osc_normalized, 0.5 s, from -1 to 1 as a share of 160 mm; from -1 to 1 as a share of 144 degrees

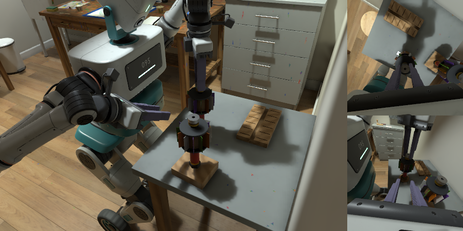R 305 -157 183, 21 81 -54, 97 -25 1, 36. L 349 13 198, 0 0 -100, 62 -78 0, 29. Base. Camera 686 -653 652, -44 65 -61, 85 51 -7

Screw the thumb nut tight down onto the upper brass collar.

[0.000, 0.000, 0.000, 0.000, 0.000, 0.000, 0.44, -0.001, -0.001, 0.000, -0.001, 0.003, -0.429, 1.00, 0.000, 0.000, 0.000]
